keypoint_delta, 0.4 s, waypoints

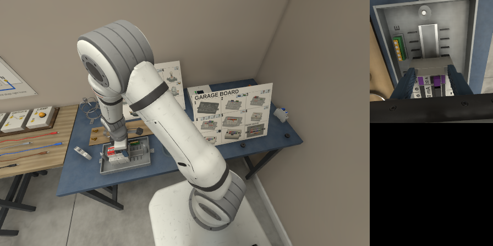R -291 686 358, -8 100 -2, 22 0 -98, 54. Base. Head -19 53. Camera 758, 0 80 60, 100 0 0

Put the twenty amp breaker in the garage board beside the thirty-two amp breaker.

R541450511498500498498500498
